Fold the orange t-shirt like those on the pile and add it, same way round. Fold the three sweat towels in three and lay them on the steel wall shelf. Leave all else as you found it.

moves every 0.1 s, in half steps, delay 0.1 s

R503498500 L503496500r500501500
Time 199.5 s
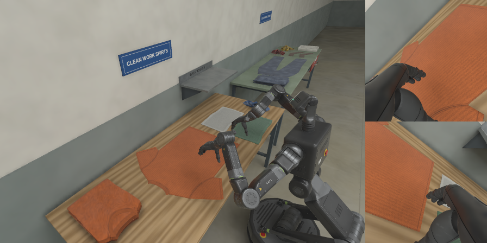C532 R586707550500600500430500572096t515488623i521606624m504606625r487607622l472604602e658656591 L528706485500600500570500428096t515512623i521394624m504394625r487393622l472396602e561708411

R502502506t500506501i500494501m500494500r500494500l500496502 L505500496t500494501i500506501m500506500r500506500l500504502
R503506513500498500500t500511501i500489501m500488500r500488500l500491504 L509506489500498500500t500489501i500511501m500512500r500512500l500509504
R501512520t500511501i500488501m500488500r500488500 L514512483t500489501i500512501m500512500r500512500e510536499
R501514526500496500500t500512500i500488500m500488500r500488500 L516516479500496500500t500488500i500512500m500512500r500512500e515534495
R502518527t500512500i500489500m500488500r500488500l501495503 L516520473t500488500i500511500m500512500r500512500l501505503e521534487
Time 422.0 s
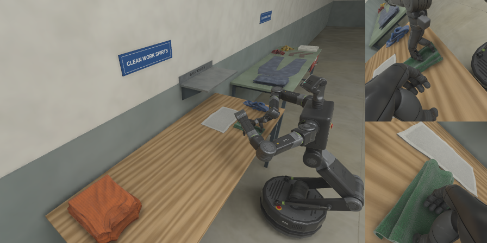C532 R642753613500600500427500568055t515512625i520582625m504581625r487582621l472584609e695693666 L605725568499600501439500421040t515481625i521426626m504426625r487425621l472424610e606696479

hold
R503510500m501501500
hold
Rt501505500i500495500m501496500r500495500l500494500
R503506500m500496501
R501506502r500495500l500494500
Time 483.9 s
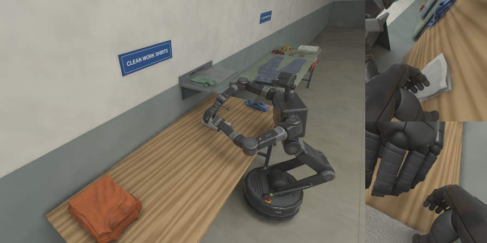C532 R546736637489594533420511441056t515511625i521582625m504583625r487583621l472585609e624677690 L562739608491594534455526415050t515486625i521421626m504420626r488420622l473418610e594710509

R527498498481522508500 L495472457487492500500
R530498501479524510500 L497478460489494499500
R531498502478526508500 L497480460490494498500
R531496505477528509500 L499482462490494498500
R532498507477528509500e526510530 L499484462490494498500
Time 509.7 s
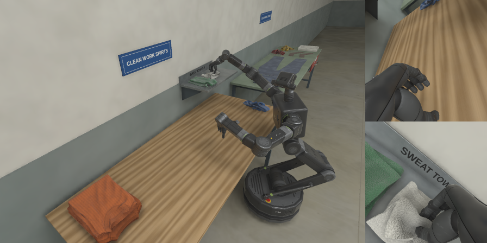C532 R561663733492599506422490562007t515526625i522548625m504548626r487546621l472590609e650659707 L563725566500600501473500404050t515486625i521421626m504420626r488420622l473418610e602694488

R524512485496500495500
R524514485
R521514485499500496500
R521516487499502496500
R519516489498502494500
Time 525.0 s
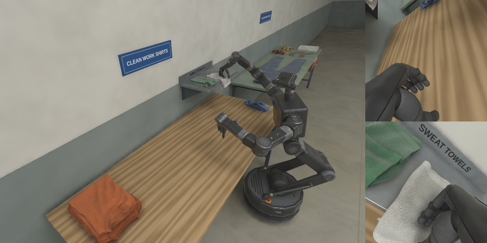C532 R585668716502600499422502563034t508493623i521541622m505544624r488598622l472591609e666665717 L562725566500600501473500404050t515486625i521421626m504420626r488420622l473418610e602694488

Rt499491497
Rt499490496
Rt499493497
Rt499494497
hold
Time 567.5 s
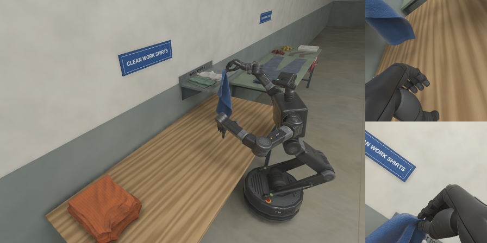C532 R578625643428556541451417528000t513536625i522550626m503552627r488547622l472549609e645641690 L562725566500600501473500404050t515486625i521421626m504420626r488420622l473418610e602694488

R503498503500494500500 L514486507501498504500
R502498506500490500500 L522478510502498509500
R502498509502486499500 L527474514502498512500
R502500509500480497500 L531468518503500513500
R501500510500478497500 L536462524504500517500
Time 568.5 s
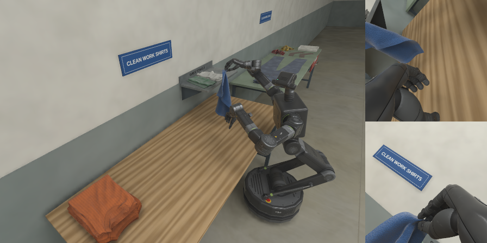C532 R577626645421559516441419508000t514536626i522550626m503552627r488547622l472549609e651651703 L577709577475597506476500403055t515488625i521418626m504419625r488417622l473415610e606687483

R498502513499470496500e526532533 L542454546506500519500
R498500513500470497500 L543454547504500520500
R498500513500470497500 L542454546504498517500
R498500513502468496500 L542456549504498517500e488456532
R498500510502470496500 L538458551504500517500
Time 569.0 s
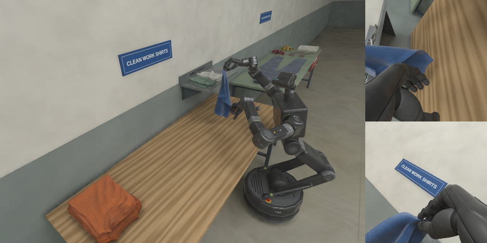C532 R575627648422562495438422492000t514536626i522551626m503551627r488547622l472549609e657660711 L586698589459591510477500403055t515488625i521418626m504419625r488417622l473415610e603680488

R498500510502470496500 L535458554503500516500
R496500511500470494500 L533460554505500515500
R495500512499470496500 L528462555505500515500
R496498511500468497500 L528462558505500515500
R497500508502468496500 L527462559503498513500
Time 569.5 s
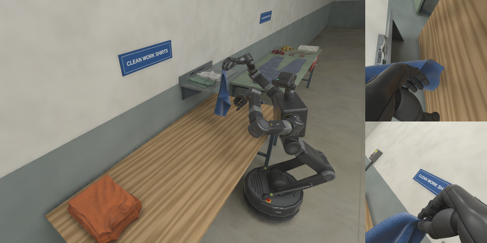C532 R574628650429565475440424474000t514536626i522551626m503551627r488547622l472549609e659666715 L594687604447584512477500403055t515488625i521418626m504419625r488417622l473415610e599669500

R497500508502470496500 L524464559503498513500
R497500508502470496500 L522466560503500513500
R497500508502470496500 L519466560503500513500e502458564
R495500507499470496500 L521466561503500513500e506456563
R495500507499470496500 L518468561503500510500
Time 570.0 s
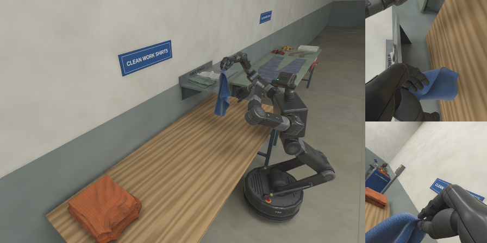C532 R573628653441568457446427458000t515536626i522551626m503550627r488547622l472549609e656671715 L599678620437577514479500402055t515488625i521418626m504419625r488417622l473415610e598658517

R497498505500472497500 L515472555502500509500
R495500504503476497500 L515476548502500509500
R496500501503480497500 L512480539504500507500
R498498501500484497500e485496489 L510482533502500506500
R500498500500488497500 L507486523
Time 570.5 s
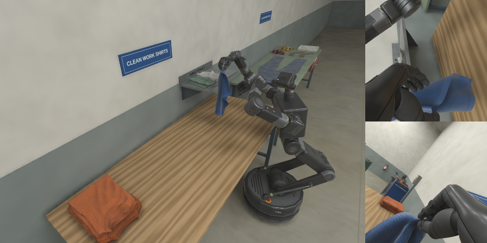C532 R572629654454570446455429446000t515536626i522551626m503550627r488547622l472549609e649672712 L603672634432572515479500402055t515488625i521418626m504419625r488417622l473415610e600650531

R501498502500492500500 L507490515
R502500499 L504496507501500502500
R500496497500498500500 L501496502
hold
hold
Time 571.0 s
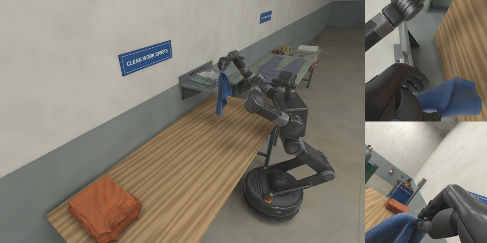C532 R572629655457570443457429444000t515536626i522551626m503550627r488547622l472549609e647672710 L603671637431571515479500402055t515488625i521418626m504419625r488417622l473415610e601648536

hold
hold
R502498496
R502498493 L500498494
L502498493
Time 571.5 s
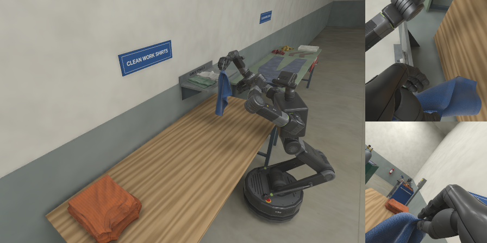C532 R572629655457570443457429444000t515536626i522551626m503550627r488547622l472549609e647672710 L603671637431571515479500402055t515488625i521418626m504419625r488417622l473415610e601648535

hold
hold
hold
hold
hold
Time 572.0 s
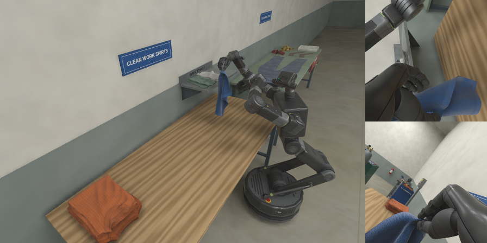C532 R572629654457570443457429444000t515536626i522551626m503550627r488547622l472549609e647672710 L603671637431571515479500402055t515488625i521418626m504419625r488417622l473415610e601648535

hold
hold
hold
hold
hold
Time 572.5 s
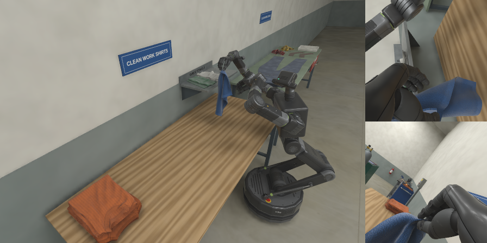C532 R572629654457570443457429444000t515536626i522551626m503550627r488547622l472549609e647672710 L603671637431571515479500402055t515488625i521418626m504419625r488417622l473415610e601648535

hold
hold
hold
hold
hold
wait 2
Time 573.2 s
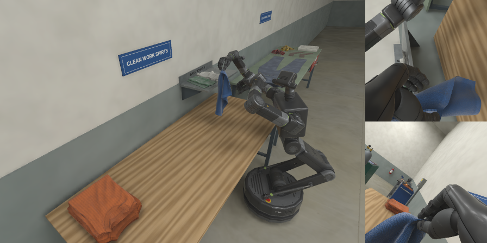C532 R572629654457570443457429444000t515536626i522551626m503550627r488547622l472549609e647672710 L603671637431571515479500402055t515488625i521418626m504419625r488417622l473415610e601648535

hold
hold
hold
hold
hold
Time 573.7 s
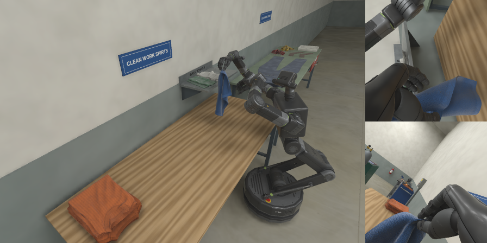C532 R572629654457570443457429444000t515536626i522551626m503550627r488547622l472549609e647672710 L603671637431571515479500402055t515488625i521418626m504419625r488417622l473415610e601648535

hold
hold
hold
hold
hold
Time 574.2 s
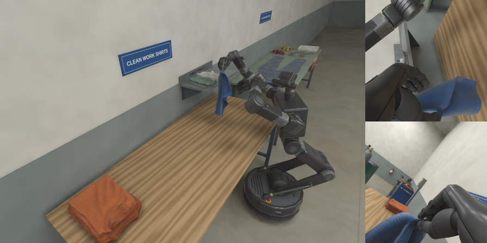C532 R572629654457570443457429444000t515536626i522551626m503550627r488547622l472549609e647672710 L603671637431571515479500402055t515488625i521418626m504419625r488417622l473415610e601648535

hold
hold
hold
hold
hold
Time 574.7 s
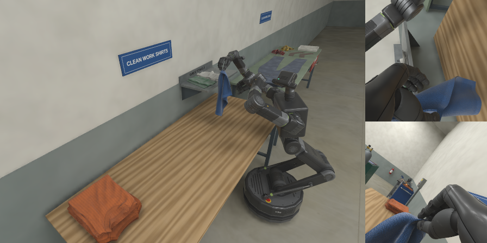C532 R572629654457570443457429444000t515536626i522551626m503550627r488547622l472549609e647672710 L603671637431571515479500402055t515488625i521418626m504419625r488417622l473415610e601648535

hold
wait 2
L496496498500496503500t500495500i500504500m500505500r500505500l500503500
L490494498501494507500
L483494499502490509500t500495500i500505500m500505500r500505500l500503500
L479494497502490509500t500495500i500505500m500504500r500504500l500503500
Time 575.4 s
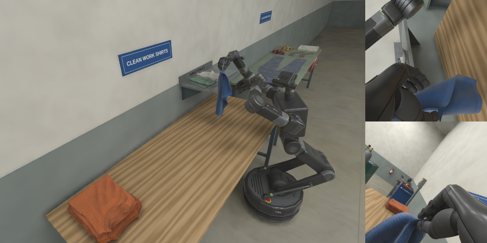C532 R572629654457570443457429444000t515536626i522551626m503550627r488547622l472549609e647672710 L602670637429569514481500402049t515485625i521421626m504422626r488421622l473418610e601647535

L473496496501488510500t500496499i500503499m500502499l500505500
L469498498502488512500t500499500i500502500m500501500l500500499
L467500499501490510500t500499500i500501500l500502500
L466500500502492509500l500501500
L466510497501492507500
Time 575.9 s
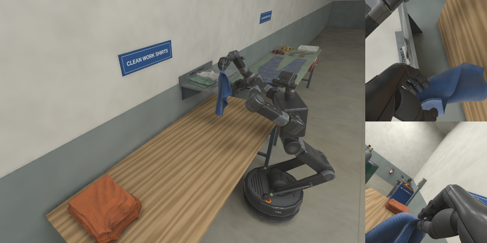C532 R572629654457570443457429444000t515536626i522551626m503550627r488547622l472549609e647672710 L594670637422563507491500400041t515481625i521425626m504425625r488425622l473421609e602647536

L467518499501494507500
L472522498501496504500
L477520498500498503500
L490510498
L499502498
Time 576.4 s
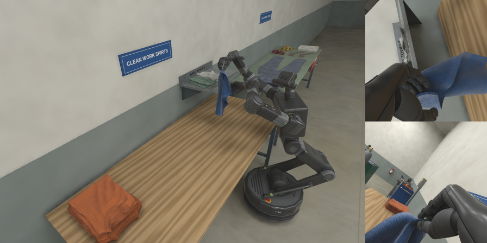C532 R572629654457570443457429444000t515536626i522551626m503550627r488547622l472549609e647672710 L586674637419559504495500400040t515481625i521426626m504425625r488425622l473423609e600650537

L503498497
hold
hold
hold
hold
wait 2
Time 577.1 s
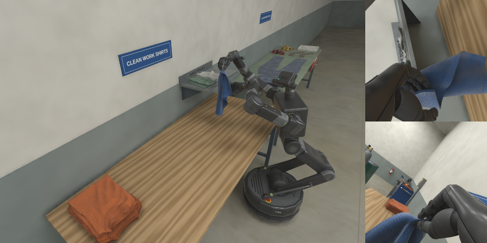C532 R572629654457570443457429444000t515536626i522551626m503550627r488547622l472549609e647672710 L585675637419559503495500400040t515481625i521426626m504425625r488425622l473423609e600650537

hold
Lt500497500i500503500m500503500r500503500l500501500
Lt500494500i500506500m500505500r500506500l500504500
Lm500505500
Lt500495500i500506500m500505500r500506500l500504500
Lt500495500i500506500m500505500r500506500l500504500
Lt500495500i500506500m500505500r500506500l500504500
Lt500495500i500506500m500505500r500506500l500505500
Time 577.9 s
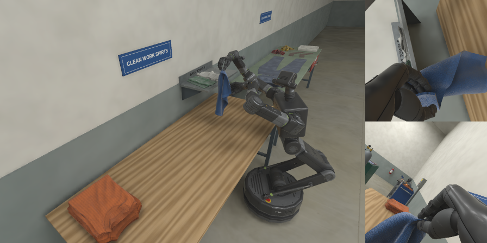C532 R572629654457570443457429444000t515536626i522551626m503550627r488547622l472549609e647672710 L585675637419559503495500400026t515474625i521434626m504432625r488433622l472428609e600650537

Lt500495500i500506500m500505500r500506500l500505500
Lt500495500i500506500m500506500r500506500l500505500
Lt500495500i500506500m500506500r500506499l500506500
Lt500495500i500506500m500506500r500506499l500506500
Lt500494500i500507500m500506500r500506500l500506500
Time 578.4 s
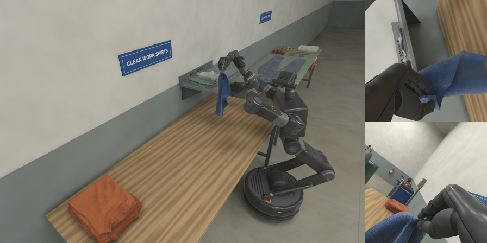C532 R572629654457570443457429444000t515536626i522551626m503550627r488547622l472549609e647672710 L585675637419559503495500400010t515466625i521443626m504441626r488442622l472435610e600650537

Lt499494499i500507499m500506499l500506500
Lt499494499i500507498m500506499r500505500l500506500
Lt500492499m500506500r500506500l500506500
Lt500497499i499503499l500506500
Lt501496499m500501500l501506500
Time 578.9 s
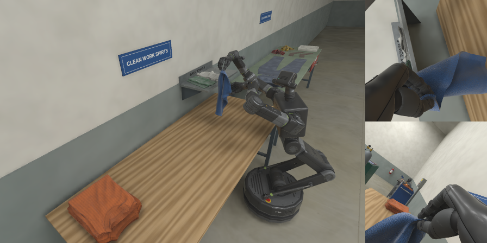C532 R572629654457570443457429444000t515536626i522551626m503550627r488547622l472549609e647672710 L585675637419559503495500400000t515463625i522448626m504448626r487450622l472445610e600650537

Lt501489497i499507498m501502498
Lt502483495i499509497m501503498
Lt502480493i499511496m501505497
hold
hold
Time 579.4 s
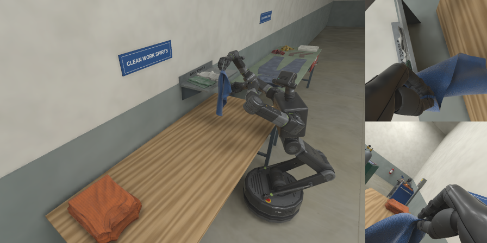C532 R572629654457570443457429444000t515536626i522551626m503550627r488547622l472549609e647672710 L585675637419559503495500400000t514462625i521448626m504448626r488453622l473451610e600650537

hold
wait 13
R504498502502500499500 L510494497502502496500
R507500505503500497500 L519490497503504492500e505496496
R512500508504500499500 L526486496504506489500
R513502510506500498500 L529484497505508488500
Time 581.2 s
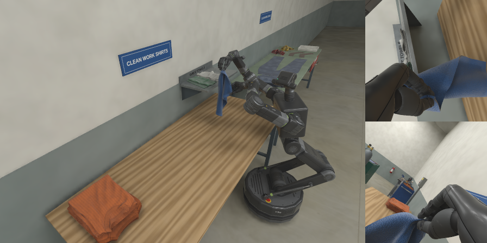C532 R572629655458571444457430444000t515536626i522551626m503550627r488547622l472549609e647672710 L587674637421561505494501400000t514461625i522448626m504448626r488453622l473451610e600650536

R513500512505500496500 L534480497507510486500
R513506512505500496500e514498507 L537484497504510483500
R515506514505500496500e518496509 L537482497504512480500
R516506515506500498500e511498507 L537480497506512479500
R516510515506500495500e507502505 L540480497506514479500
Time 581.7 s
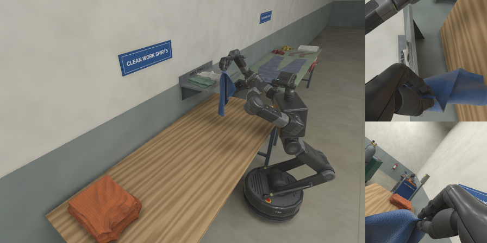C532 R576631660460575447454434441000t515536626i522551626m503550626r488547622l472549609e650671712 L597670637432572515485507401000t514461625i522448626m504448626r488453622l473451610e600650534

R516510515506500495500e511502507 L541476499506514479500
R517510517506500495500 L540474500505516478500
R518510518507500496500 L541474502503518476500
R517512517507500496500 L539476503505518475500
R517514517506500495500 L539476503505518475500
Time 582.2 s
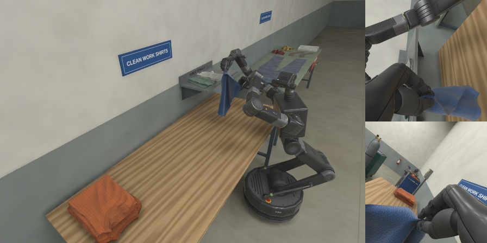C532 R580635665463579452452439437000t515535626i522551626m503550626r488547622l472549609e653672714 L608665638451583527473515405000t514461625i522448626m504448626r488453622l473451610e598653533

R517516517506500495500 L538474504503520476500
R520516517506500495500 L536474506503522476500
R519514516507500496500 L536476506503522476500
R519516516506500495500 L534476506502520475500
R519516513506498495500 L532474507500520476500
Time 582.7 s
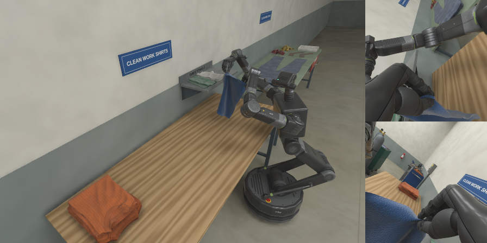C532 R584639670466583456449444434000t515535626i522551626m503550626r488547622l472549609e656673716 L617660640474590535462524411000t514461625i522448626m504448626r488453622l473451610e596657537

R519518513506498495500 L531476508502522477500
R518516511506500498500 L529478507503520479500
R516518510506500498500 L526478506503520479500
R516516510505500496500 L524480506502518480500
R513516510503500497500 L522482507500518482500
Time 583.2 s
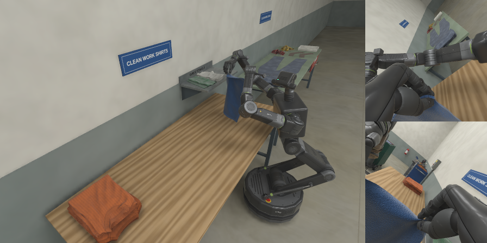C532 R588645674469586460448450431000t515535626i522551626m503550626r488547622l472549609e660675718 L626654643502592539451535420000t514461625i522448626m504448626r488453622l473451610e595662545

R512514508503500497500 L519484507500516484500
R512512505503500497500 L516484507500516487500e504504526
R512510505503500497500 L514486504500514487500e504498520
R510508502 L513488502501512489500e503498513
R506504500 L508492501
